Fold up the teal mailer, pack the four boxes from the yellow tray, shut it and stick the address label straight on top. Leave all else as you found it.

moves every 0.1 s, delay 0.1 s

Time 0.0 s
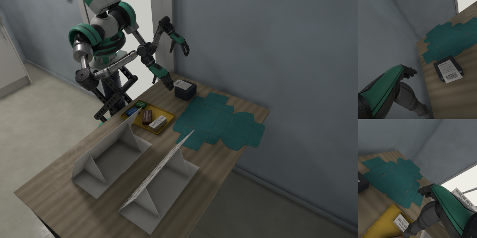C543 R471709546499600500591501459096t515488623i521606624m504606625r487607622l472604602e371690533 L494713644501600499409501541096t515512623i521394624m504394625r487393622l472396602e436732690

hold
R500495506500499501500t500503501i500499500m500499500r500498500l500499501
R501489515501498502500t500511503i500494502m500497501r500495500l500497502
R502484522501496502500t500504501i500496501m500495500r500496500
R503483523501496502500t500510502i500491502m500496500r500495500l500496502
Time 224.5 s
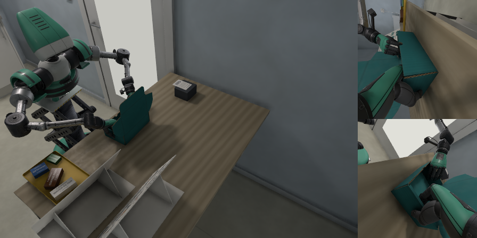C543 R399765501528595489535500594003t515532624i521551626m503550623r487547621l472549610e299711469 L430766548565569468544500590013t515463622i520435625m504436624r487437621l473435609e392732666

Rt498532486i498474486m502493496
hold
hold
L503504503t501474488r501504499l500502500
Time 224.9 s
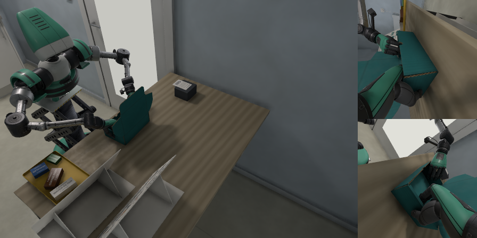C543 R399765501528595489535500594003t515532624i521551626m505550623r487547621l472549610e299711469 L430766548565569468544500590010t515462622i521438624m505438624r487438621l472437609e392732666

L503505504
hold
Lt501475488i499517494m500508498r500505499l500502500
hold
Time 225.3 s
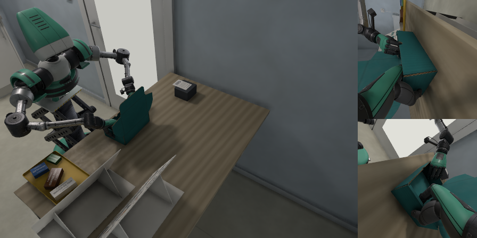C543 R399765501528595489535500593003t515532624i521551626m506550623r487547621l472549610e299711469 L430766549565569468544500590007t515460622i521439624m505438624r488438621l472438609e391731666

hold
Lt501475488m500508497r501505498l501503499
hold
hold
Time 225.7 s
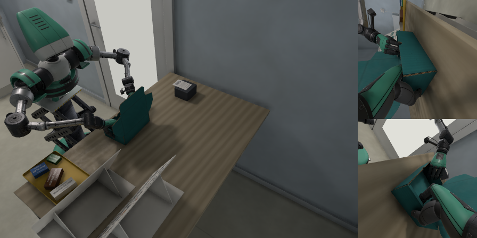C543 R399765501528595489536500593003t515532624i521551626m506550623r487547621l472549610e299711469 L430766549565569468544500590004t513459621i521442624m504440624r488439621l472439609e391732666

L502506502t501482493i500510497m500505499r500504499l502503499
L502508502t500487495i500507498m500503500r500503499
L503511502t500490497i500506499l502502500
L503513502t501492498i500504499m501502500l501501500
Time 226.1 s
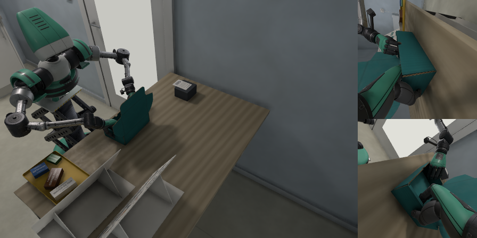C543 R399765501528595489536500593003t515532624i521551626m506550623r487547621l472549610e299711469 L430767549565569468544500590005t512460622i521441624m504439625r487439621l472439609e391732666

L503515502t501494498r501502500
L503516502t502495498i500503499m500501499
Rt497531487m499493496r501496498 Lt505495499r500500501
Lt505495499i500502499
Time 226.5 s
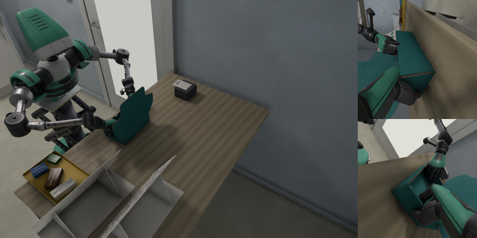C543 R399765501528595489536500593003t515532624i521551626m506550623r487547621l472549610e299711469 L430768548565569468544500590006t510461622i521441625m504439625r488439621l472439609e391732666

Ll500501500
Lt504495499r500502499
hold
Lt503496499
Li500502500r500501500
hold
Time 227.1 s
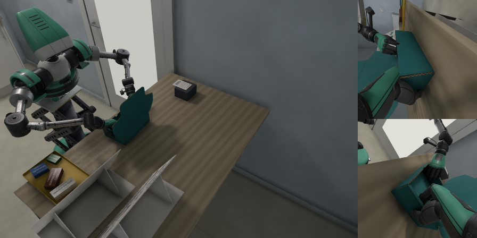C543 R399765502528595489536500593003t514532624i521551626m504549623r487547621l472549610e299711469 L430768549564570469543500590007t513462623i521441624m504439624r488439621l472439610e391732666

hold
L504513503
Ri498473485 L504514503
L504515503
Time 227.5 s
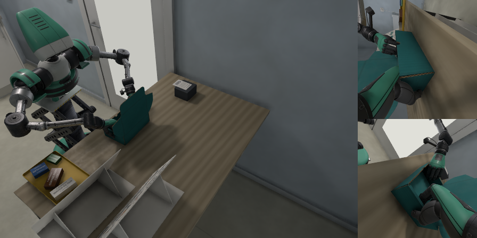C543 R399765502528595489536500593003t514532624i521551626m504549623r487547621l472549610e299711469 L430768549564570469543500590007t513462623i521441625m504439624r488438622l472439610e391732666

hold
hold
Rt498517495i499486494m500497498r501498499 L504512503t504488496i499507498m500504499r500502499l501502499
R501500499t500501500i500499500m500499500r500500501 L504509503t505477490i499512495m500507498r500504499
R501499499t500499500i500501500m500501500r500501500l500501500 L504507503
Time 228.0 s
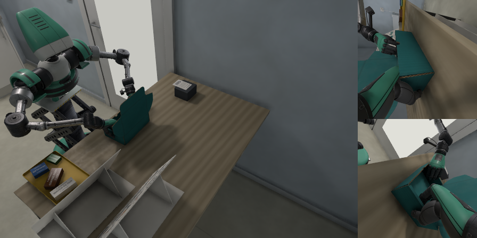C543 R399765502528595489535500594005t514531625i520552626m504550624r487547622l472549610e298711469 L430768549564571470543500590005t513461623i520442625m504440625r487439622l472439609e392732665

L504504502t503485494i500508497m500504498r500502499
Ri500500499m500500499r500501499l500502500 L504502502t501495498i500503499m500501499r500501500l500501500
R501499499r500500499l500501500 L504499502t500501500i500500501m500499500r500499500l500499500
Rt500495499i500507499m500507500r500507500l500507500 L504497502t500502500i500499500m500499500r500499500
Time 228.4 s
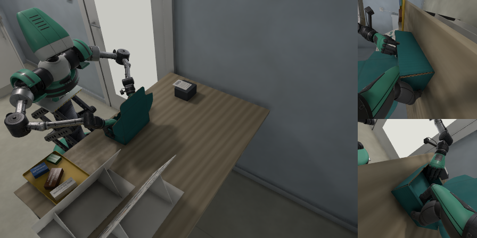C543 R399764501528595489535500594008t515529625i520553626m504552623r487549621l472551610e298711469 L430768549564571470543499590008t513462623i521440625m503438625r487438622l472438609e392732666

Rt500499499i501508499l500505500 L503495502t499500500i500501500
R500499500t500495500i501513497m500511501r500513501l500513500 L502494501t500501500i500500499l500499500
R500496501500500499500t500498501i501517497m500509502r501508500l499512500 L500490501499500500500t500504500i500496500m500497500r500496500l500496500
R501483500499500497500t500500501i500509499r500509500l499510500 L497479502502500506500t500504500i500495500m500496500
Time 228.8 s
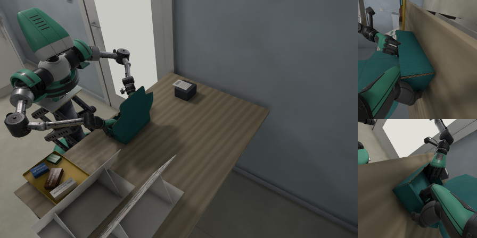C543 R400764501529595489535500594024t514525624i521567624m504563625r487560621l472563610e298711469 L431766549565570469543500590011t513464623i521439625m503438625r487437622l472437609e392731666

R502469499498501495500i500500501m500503500r500506500l500506500 L495467503505500512500t500504500l500497500
R502460498497502494500i500495502m500502500e493485498 L493460503507500516500t501504501m500499500l500497500
R501460497498504494500t500499499i500498501m500503500r500504500l501504500e491485498 L492459504508499517500t502505501i500498500m500499500r500499500l500496500
R496466495499509496500r500503500e486487497 L492460509507497517500l500497500
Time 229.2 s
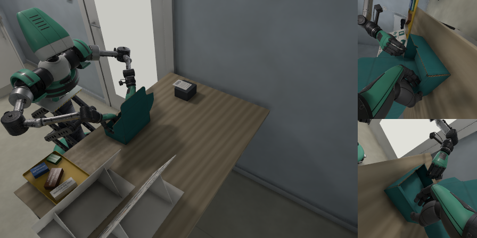C543 R401748500536592484539500592026t515526624i521568625m504567625r487567621l472570610e295706468 L427749551548585478542500591021t514470624i521434625m503434625r487433622l472431609e395724663

R491473493500515498500t500498500m500502500e484488497 L493464516506494517500t501505500i500497500m500497500r500498500l500497500
R487482492500518501500t500497500i500503500m500503500r500503500l500503499 L494473527503490515500t501504500r500498500l500498500
R487486492501518502500t500497500m500503500r500503500 L495478535501487513500t500504500i500497500m501497500r500497500l500498500
R486490493502518503500t501496500i500504500m500505500r500504500l500504500 L496484541500485511500t500504500i500497500m501497500r500497500l500497500
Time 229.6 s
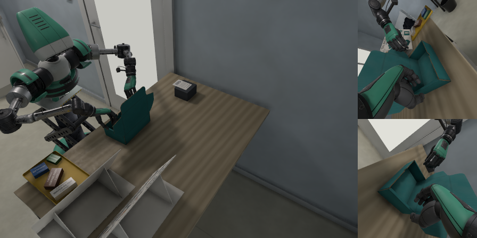C543 R396741497531592477558500581031t514524624i521570625m504570625r487571621l473573609e288702467 L425740561534593486531503595028t515475624i521432625m504432625r487431622l472429609e395718667

R487490492502519502500m500503500l500502500 L497486541499484511500i500497500m500497500r500497500l500497500
R487490491502519502500t500495500i500504500m500504500r500504500l500504500 L497487542498484510500t500504500i500497500m500497500r500497500l500496500
R486490491502519502500t500497500m500502500l500502500 L497487542498484510500i500497500m500497500r500497500l500497500
R486489492502519502500t500495500i500505500m500504500r500505500l500505500 L496486543497484510500t500504500i500496500m500496500r500496500l500497500
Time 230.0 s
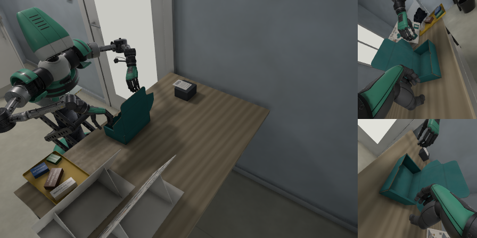C543 R390737493522594473578500563040t515519624i521574625m504575625r487575621l473577609e282700467 L423734579523597490508509599036t515479624i521428625m504428625r487427622l473425609e387715681

R486489492502519502500t500498500i500502500m500502500r500502500l500502500 L496486543496484510500l500497500
R487489492502518501500t500495500i500505500m500505500r500505500l500505500 L497486544496484510500t500504500i500496500m500496500r500496500l500496500
R487490491502518501500t500498500i500502500m500502500r500502500l500502500 L497487544496484510500
R487490491503519501500t500495500i500505500m500505500r500505500l500504500 L496487544495484509500t500504500i500496500m500496500r500496500l500496500
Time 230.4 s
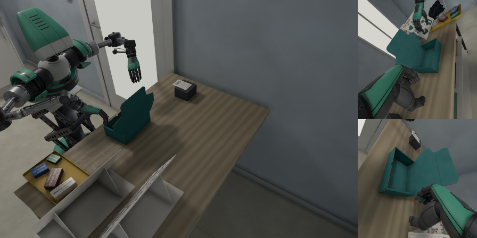C543 R384732489512595471593500537049t515515624i521579625m504579625r487580621l473582609e278699467 L422728599510599487481515597045t515483624i521423625m504423625r487422622l473420609e374709695

R486490491503519501500t500498500i500502500m500502500r500502500l500502500 L496486542494485508500
R486490491503519501500t500495500i500505500m500505500r500505500l501502500 L497491527496491505500
R486490490502518501500t500498500i500502500m500502500r500502500l500502500e494495500 L499496511499497502500
R487490490503518501500t500494500i500505500m500505500r500505500l500503500e495495501
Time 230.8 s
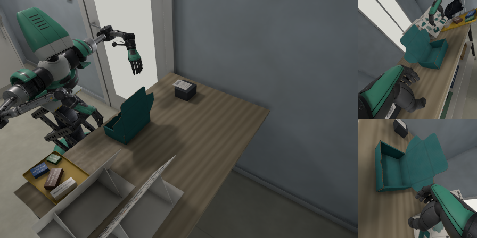C543 R378728486504596473599500515057t515511624i521583625m504583625r487584621l473585609e274698467 L420725608506598483469518593050t514485624i521421625m504420625r487420622l473418609e363704703

R487491490503519501500t500498500i500502500m500502500r500502500e495496502 L501501499
R487490491503519501500t500494500i500505500m500506500r500505500l500506499e496496501
R486489491502518500500t500498500i500502500m500502500r500502500l500503500
R486489491502518500500t500494500i500506500m500506500r500506500l500502500
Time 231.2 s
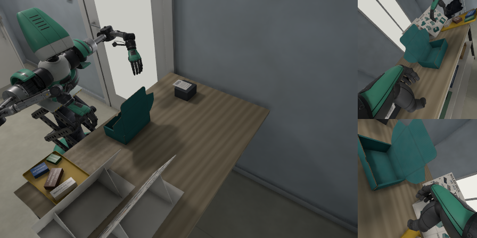C543 R372724482497597477599500485067t515506624i521588625m504588625r487588622l473591609e272697468 L421725608506598484469517594050t514485624i521421625m504420625r487420622l473418609e363704703

R487491491503517500500i500504500l500503499
R492494494502511500500
R497498497500505500500
hold
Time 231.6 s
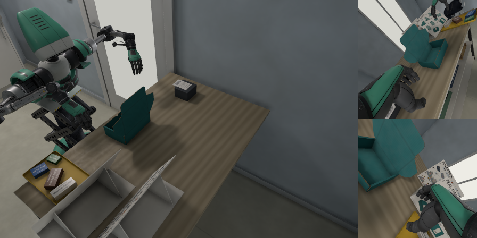C543 R369722480494598480596500472075t515502624i521592625m503592625r487593622l473594608e271697468 L421725608506598484469517594050t514485624i521421625m504420625r487420622l473418609e363704703

hold
R500499501 L500499500
R499493501e502501500 L499493500e499495500
R498483501e503499500 L499484501e498485501
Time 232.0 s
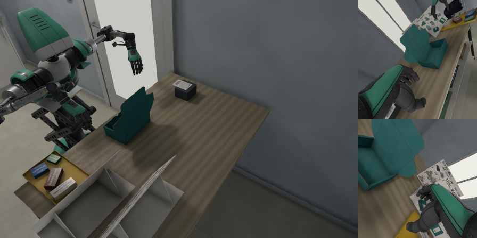C543 R369721480494598479596500472075t515502624i521592625m503592625r487593622l473594608e271697468 L421724608506598484469517594050t514485624i521421625m504420625r487420622l473418609e363704703

R498475501e504493501 L498475501e497477501
R499472500500500499500e505489502 L498471501500500499500e499475500
R499472500e506490502 L499472500e501479499
R501476500e507491503 L501475500e502482498
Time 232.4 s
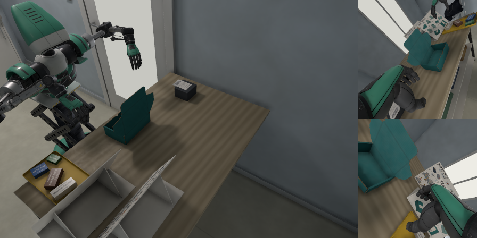C543 R368708480495598480596499472075t515502624i521592625m503592625r487593622l473594608e273693468 L420711608507598483470518594050t514485624i521421625m504420625r487420622l473418609e363694703

R502481499500500501500e508494503 L502481499500500501500e502486498
R502488499e507498503 L502488499e501489498
Re505503503 L501495499e500492499
R500500500
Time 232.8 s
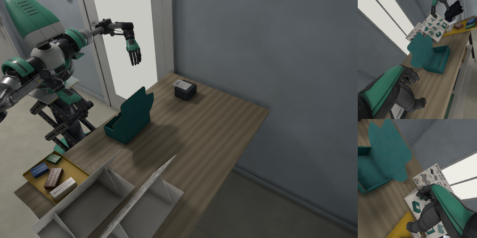C543 R369704480494598480596500472075t515502624i521592625m503592625r487593622l473594608e276692469 L421707608506598483469518594050t514485624i521421625m504420625r487420622l473418609e364689702

hold
L500500500
hold
R498500498
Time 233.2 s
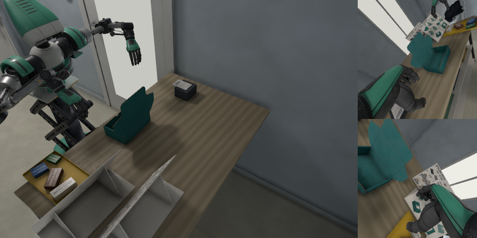C543 R369704480494598480596500472075t515502624i521592625m503592625r487593622l473594608e276693469 L421708608506598483469518594050t514485624i521421625m504420625r487420622l473418609e364689702

R489511486500498500500
R480524472500495500500
R474531463500494500500
R473531462500494500500
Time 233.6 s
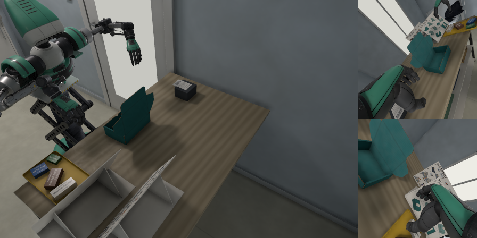C543 R362713471495598479597500477075t515502624i521592625m504592625r487593622l473594608e262692470 L421708608506598483469518594050t514485624i521421625m504420625r487420622l473418609e364689702

R473531463500494500500
R474531464500494500500i500501500
R474531463500494500500
R474531463501495500500
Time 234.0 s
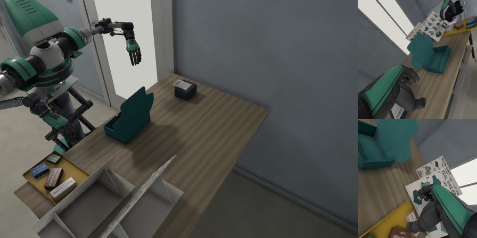C543 R350727454496598479599501487076t515502624i521592625m504592625r487593622l473594608e245686475 L421708608506598483469518594050t514485624i521421625m504420625r487420622l473418609e364689702

R474531463501495500500
R474532463500494499500t500499500l500501500
R475531464500494499500
R476531467500495500500
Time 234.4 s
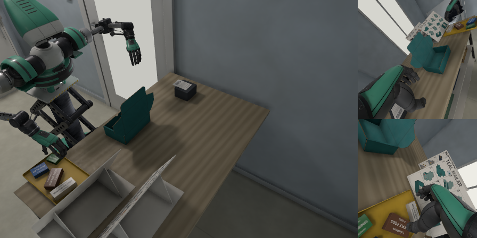C543 R341739441499598480600500494076t515501624i521592625m504592625r487593622l473593608e238682478 L421707608506598483469518594050t514485624i521421625m504420625r487420622l473418609e364689702

R480531472500496500500
R484532477499496500500
R490533486
R495532494
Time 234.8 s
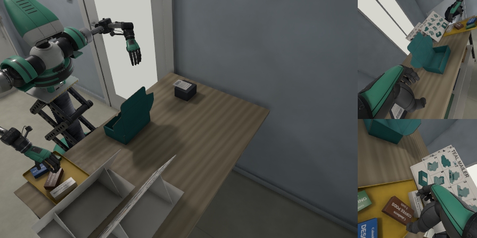C543 R334752432500598479600500499077t515501624i521592625m504592625r487593622l473593608e239683478 L421707608506598483469518594050t514485624i521421625m504420625r487420622l473418609e364689702

R499520499
hold
hold
hold
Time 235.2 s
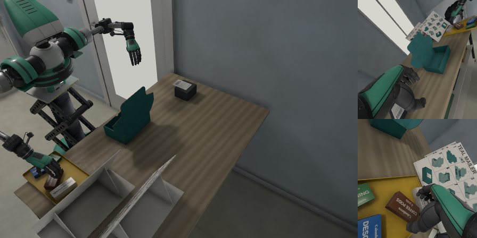C543 R334757431500598479600500499077t515501624i521592625m504592625r487593622l473593608e239684478 L421707608506598483469518594050t514485624i521421625m504420625r487420622l473418609e364689702

hold
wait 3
R501509502
R501519502500499500500
R501524502
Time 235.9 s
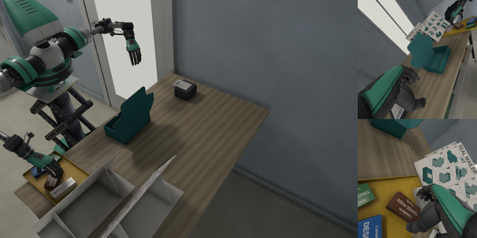C543 R334761432500598479600500499077t515501624i521592625m504592625r487593622l473593608e240685477 L421707608506598483469518594050t514485624i521421625m504420625r487420622l473418609e364689702

R500521501
R500519501
R500515500
R500509500
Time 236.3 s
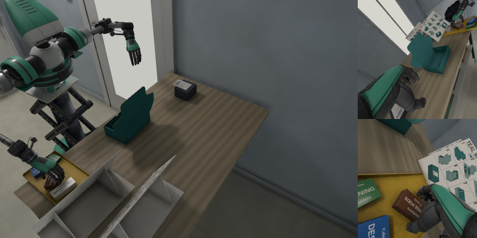C543 R334769432500598479600500500077t515501624i521592625m504592625r487593622l473593608e242687476 L421707608506598483469518594050t514485624i521421625m504420625r487420622l473418609e364689702

R500504500
hold
Rt500503500i500497500m500497500r500497500l500497501
Rt500509500i500491500m500492500r500491500l500491501
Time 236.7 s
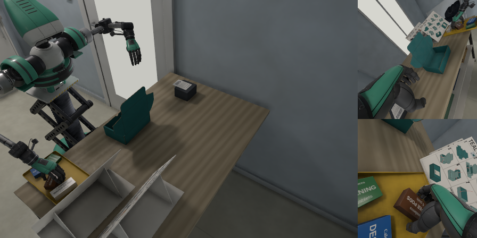C543 R334770432500598479600500500076t515501624i521592625m504592625r487592622l473592608e243687476 L421707608506598483469518594050t514485624i521421625m504420625r487420622l473418609e364689702

Rt500512500i500488500m500488500r500488500l500488501
Rt500512500i500488500m500488500r500488500l499489500
Rt500511500i500494500m500490500r500495500l499497500
Rt500498500i500495500m500495500r500495500l500497500
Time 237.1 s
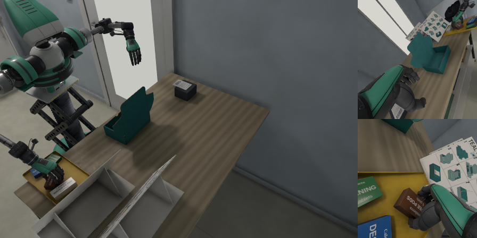C543 R334770432500598479600500500052t515512625i521579625m503579626r487579622l472579609e243687476 L421707608506598483469518594050t514485624i521421625m504420625r487420622l473418609e364689702

Rt501504500i500498500m501500500r500499500
Rt501512499i500495500m501499499r500499500
Rt501520497i500494499m500498499r500499500l500499500
Rt501518498i500493499m500496499
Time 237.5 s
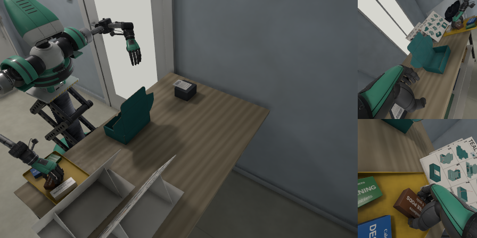C543 R334770432500598479600500500050t516514624i521579626m504579625r487579622l473577609e243687476 L421707608506598483469518594050t514485624i521421625m504420625r487420622l473418609e364689702

Rt500518497i499489498m500493499l500497500
Rr501497499
hold
R500498500i500489499
R500493500
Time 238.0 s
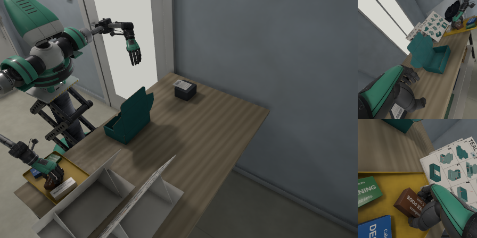C543 R334770432500598479600500500049t515514624i521578625m504578625r488578621l473574609e243687476 L421707608506598483469518594050t514485624i521421625m504420625r487420622l473418609e364689702

R500487500
R499485501
R500483501
R500477500
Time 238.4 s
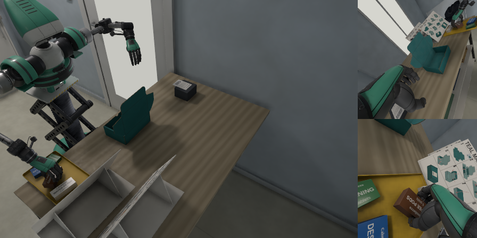C543 R334764432500598479600500500049t515514624i521578626m504578625r488578621l473574609e241685477 L421707608506598483469518594050t514485624i521421625m504420625r487420622l473418609e364689702

R500470500
R500466500
R500468501
R500479500
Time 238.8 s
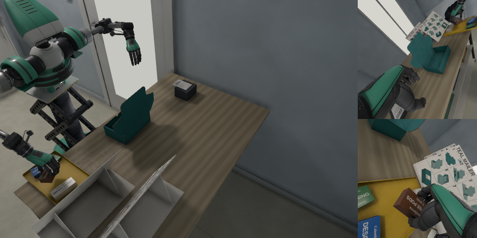C543 R334752432500598479600500500049t515514624i521578626m504578625r488578621l473574609e238682478 L421707608506598483469518594050t514485624i521421625m504420625r487420622l473418609e364689702

hold
R500499500
hold
hold
hold
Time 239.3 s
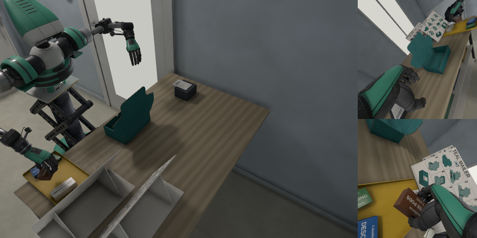C543 R334750432500598479600500500049t515514624i521578626m504578625r488578621l473574609e238682478 L421707608506598483469518594050t514485624i521421625m504420625r487420622l473418609e364689702

R512498515500495500500
R525497529500490500500
R533496537500487500500
R533496537500487500500t499518498r500499500
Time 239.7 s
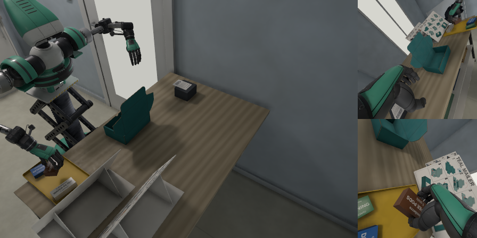C543 R344749443503598479599500513049t515514624i521578626m504578625r488578621l473574609e241684477 L421707608506598483469518594050t514485624i521421625m504420625r487420622l473418609e364689702

R532496537500488500500
R531496537500488500500
R531496537501487500500
R532496537501487500500e525513492
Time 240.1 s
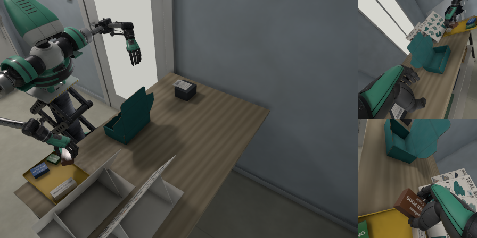C543 R356747456506598480596500528049t514513625i521578626m504578625r488579621l473574609e249691473 L421707608506598483469518594050t514485624i521421625m504420625r487420622l473418609e364689702

R532496537500487500500e527514494
R532495536500487499500e528515495
R531498537500488500500e531516496
R532495536500488500500
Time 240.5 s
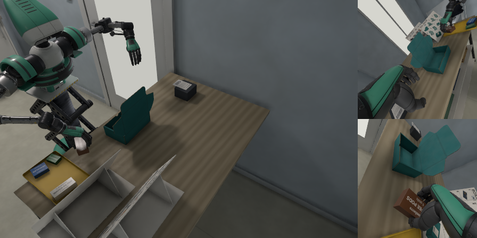C543 R371746473509598482588500547049t514513625i521578626m504578625r488579621l473574609e261697471 L421708608506598484469518594050t514485624i521421625m504420625r487420622l473418609e363688702

R532495537500487500500
R532496536500487499500
R532496537500487499500
R532495536500488500500
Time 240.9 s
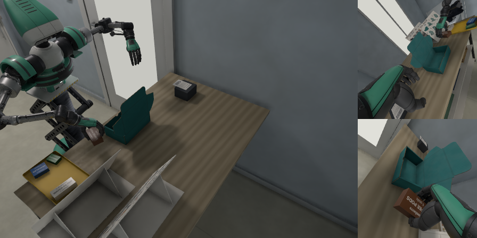C543 R383745486513598484579500561049t514513625i521578626m504578625r488579621l473574609e276702471 L421707608506598483469518594050t514485624i521421625m504420625r487420622l473418609e363688702

R531496537500488500500
R531496537500488500500e540505509
R532496536500487499500e541503511
R532496536500487499500e541502514
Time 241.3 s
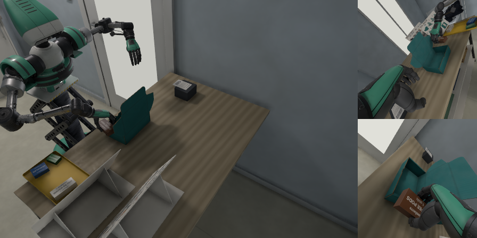C543 R396743501515598486567500574049t514513625i521578626m504578625r488579621l473574609e293705474 L421707608506598483469518594050t514485624i521421625m504420625r487420622l473418609e363689702

R531498536500488500500t501519497i500491499
R528502534500489500500
R520515524500492499500
R512528514500495499500
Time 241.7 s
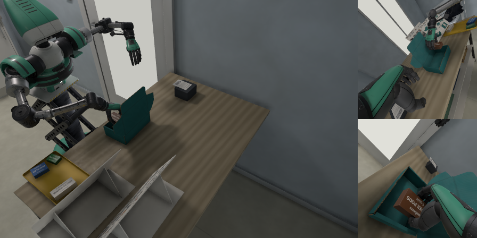C543 R408745514517598489555500583049t514514624i521578626m504578625r488579621l473574609e308707481 L421708608506598483469518594050t514485624i521421625m504420625r487420622l473418609e363688702

R505535505
R501535501
R499534499
R499533501
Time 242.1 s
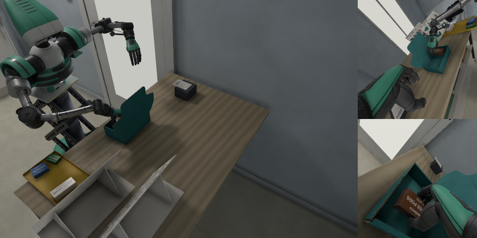C543 R409761515517598489554500584049t515514624i521578626m504578625r488579621l473574609e309713484 L421707608506598483469518594050t514485624i521421625m504420625r487420622l473418609e363688702

R500527501
R500520500
R500513499e500501501
R500509499e501500500
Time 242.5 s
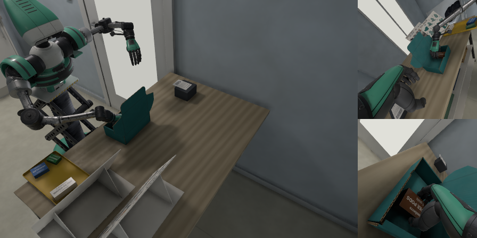C543 R409769515517598489554500584049t515514624i521578626m504578625r488579621l473574609e308716485 L421707608506598483469518594050t514485624i521421625m504420625r487420622l473418609e363688702

R500504499
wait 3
Rt501514498i500492499m500495499
Rt500505500i500497500m500498500r500499500
Rt500499500i500501500m500501500r500501500l500501500
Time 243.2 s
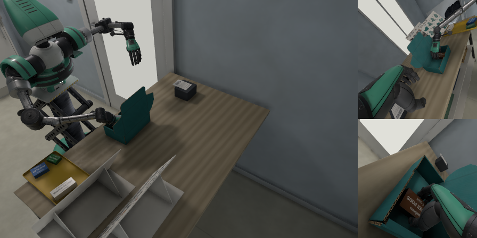C543 R409770515518598489554500584051t515512625i521578626m504579626r488579621l473574609e308716485 L421707608506598483469518594050t514485624i521421625m504420625r487420622l473418609e363689702

Rt500499500i500502500m500502500r500502500l500502500
Rt500499500i500502500m500502500r500503500l500503500
Rt500498500i500502500m500502500r500503500l500503500
Rt500495500i500505500m500505500r500505500l500507500
Rt500494500i500507500m500507500r500506500l500512500
Rt500496500
